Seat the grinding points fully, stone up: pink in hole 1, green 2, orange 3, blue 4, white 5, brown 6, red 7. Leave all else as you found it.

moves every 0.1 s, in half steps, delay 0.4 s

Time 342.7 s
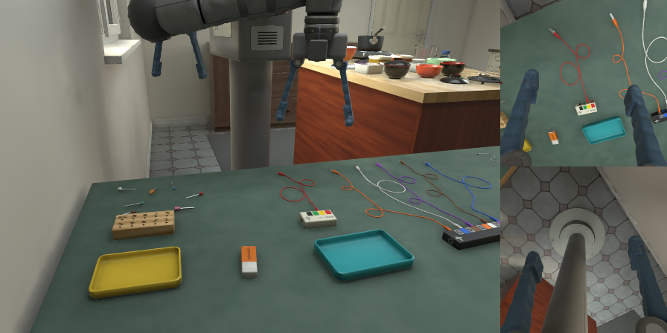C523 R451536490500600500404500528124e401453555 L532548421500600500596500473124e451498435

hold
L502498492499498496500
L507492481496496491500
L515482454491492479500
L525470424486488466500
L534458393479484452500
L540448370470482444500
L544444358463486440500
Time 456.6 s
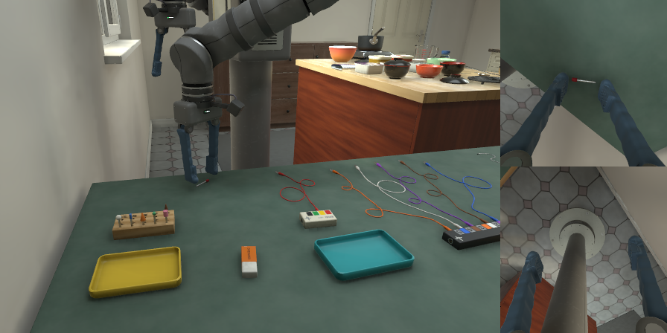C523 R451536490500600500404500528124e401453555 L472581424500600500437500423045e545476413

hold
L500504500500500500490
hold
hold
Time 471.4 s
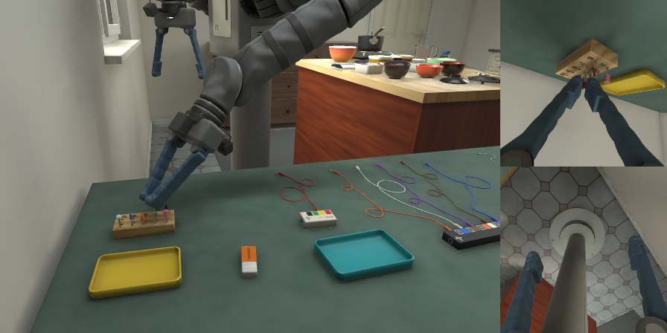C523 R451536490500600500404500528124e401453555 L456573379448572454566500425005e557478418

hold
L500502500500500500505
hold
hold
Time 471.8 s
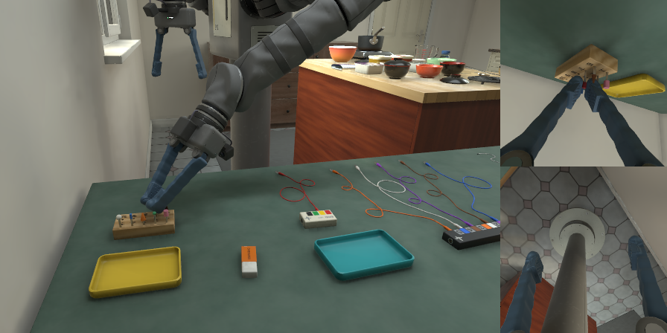C523 R451536490500600500404500528124e401453555 L456576379447571454566500425005e557479418

hold
hold
hold
hold
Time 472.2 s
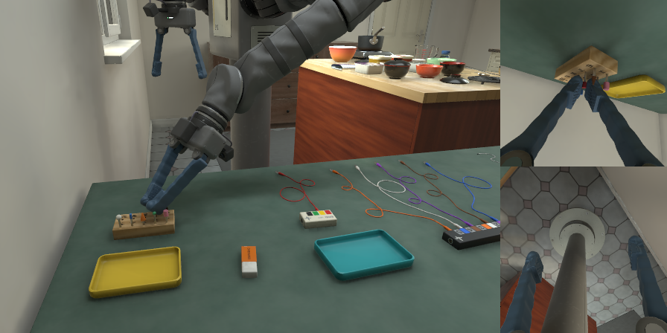C523 R451536490500600500404500528124e401453555 L456576379447571454566500425011e557479418

hold
L500490500
L500478500
L500458502e522490511
L501442504500500500519e529486517
L506434516
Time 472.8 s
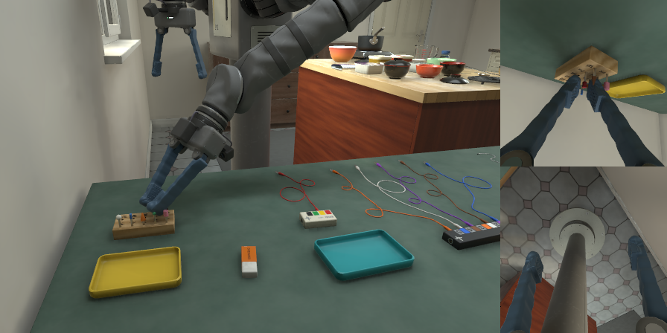C523 R451536490500600500404500528124e401453555 L456576379447571454566500425011e557479418

L515432530
L522430544
L526432554
L521446548
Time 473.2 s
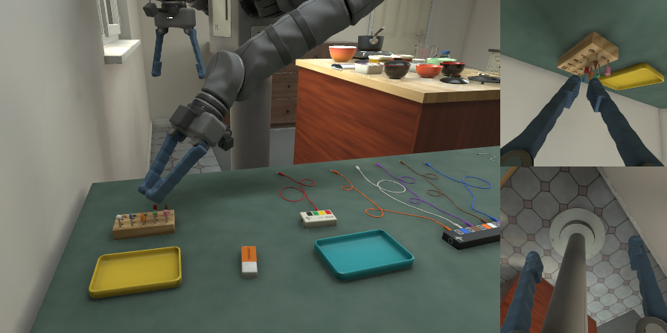C523 R451536490500600500404500528124e401453555 L456569380447571454566500425011e559478420

L516460537
L510478519
L504490509
hold
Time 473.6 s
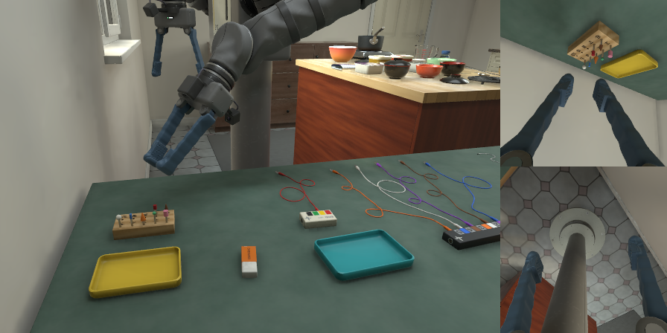C523 R451536490500600500404500528124e401453555 L459557387447571453566500425030e567473424

hold
hold
hold
hold
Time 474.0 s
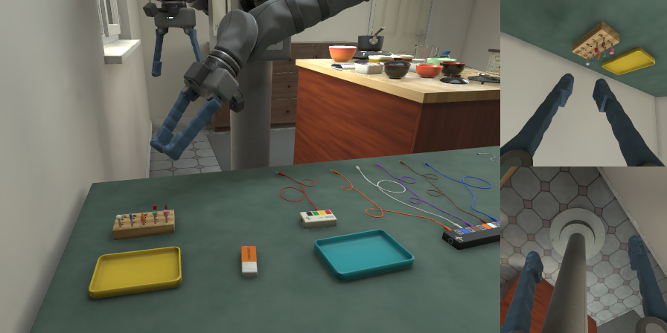C523 R451536490500600500404500528124e401453555 L461553390447571454566500425030e570470427

hold
hold
hold
hold
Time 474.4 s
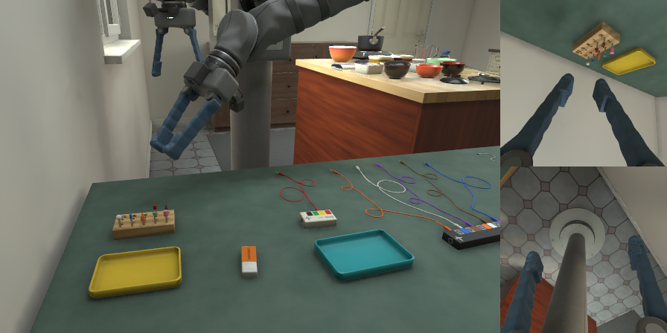C523 R451536490500600500404500528124e401453555 L461553390447571454566500425030e570470427

hold
hold
hold
hold
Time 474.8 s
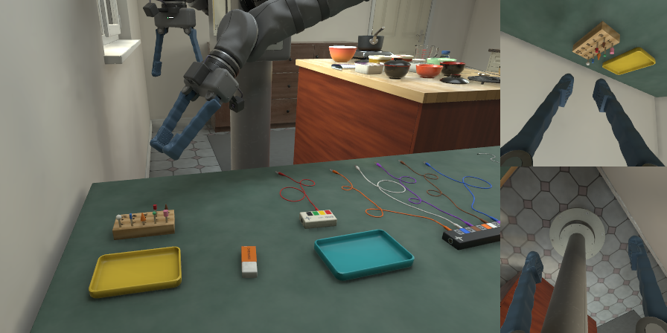C523 R451536490500600500404500528124e401453555 L461553390447571454566500425030e570470427

done
